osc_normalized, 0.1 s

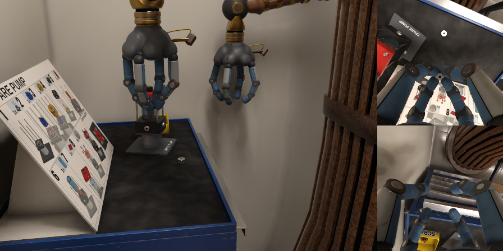R 200 -329 104, 0 0 -100, 54 84 0, 62, tips 0 -40 179, 41 0 179, -1 41 178, -40 0 179. L 476 -37 172, 0 -1 -100, -91 42 -1, 13, tips 0 16 178, 17 0 178, 0 -17 179, -16 0 178. Base. Camera 490 804 382, -11 -94 -31, -99 13 -2

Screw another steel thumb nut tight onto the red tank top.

[0.000, 0.000, 0.000, 0.000, 0.000, 0.000, 0.37, 0.000, 0.000, 0.000, 0.000, 0.000, 0.000, 0.000, 0.000, 0.000, 0.000, 0.000, 0.000, -0.005, -0.028, 0.076, -0.007, -0.001, 0.339, 1.00, 0.000, 0.000, 0.000, 0.000, 0.000, 0.000, 0.000, 0.000, 0.000, 0.000, 0.000, 0.000, 0.000, 0.000, 0.000]
